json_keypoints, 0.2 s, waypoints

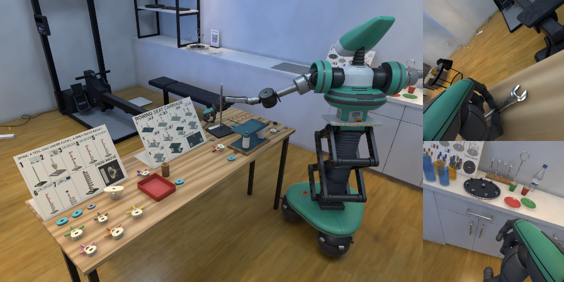R 547 -363 169, 27 22 -94, 64 -77 1, 34, tips 16 13 110, 15 80 110, 6 44 74, -10 40 66, -21 39 60. L 274 847 0, -10 4 -99, -43 -90 1, 3, tips 19 -33 107, 19 -57 108, 7 -45 63, -10 -43 56, -22 -42 51. Base. Camera -1640 807 940, 87 1 -49, 1 -100 1
{"right": {"points": [514.2, -388.6, 281.6, 529.3, -341.8, 168.8, 563.8, -383.3, 169.1], "thumb": [15.5, 12.9, 109.7], "index": [15.2, 80.0, 110.3], "middle": [6.1, 43.8, 74.4], "ring": [-10.0, 40.0, 66.0], "little": [-21.0, 39.3, 59.6]}, "left": {"points": [286.1, 842.5, 119.0, 268.9, 836.9, -0.2, 278.7, 857.8, -0.3], "thumb": [18.9, -33.0, 107.2], "index": [19.4, -57.0, 108.2], "middle": [6.7, -45.1, 62.7], "ring": [-10.4, -42.8, 55.6], "little": [-22.3, -42.3, 50.6]}, "base": [0.0, 0.0, 0.000]}

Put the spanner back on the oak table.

{"right": {"points": [514.2, -388.7, 281.5, 529.3, -341.9, 168.8, 563.7, -383.5, 169.1], "thumb": [15.6, 13.0, 109.7], "index": [15.2, 79.9, 110.2], "middle": [6.3, 43.7, 74.8], "ring": [-10.0, 40.1, 65.2], "little": [-21.5, 39.3, 58.9]}, "left": {"points": [286.1, 842.5, 119.2, 268.2, 835.6, 0.0, 279.3, 859.2, -0.1], "thumb": [18.9, -30.5, 107.2], "index": [19.4, -59.5, 108.2], "middle": [6.7, -45.1, 62.6], "ring": [-10.5, -42.9, 55.3], "little": [-21.9, -42.3, 50.6]}, "base": [0.3, -0.1, 0.000]}
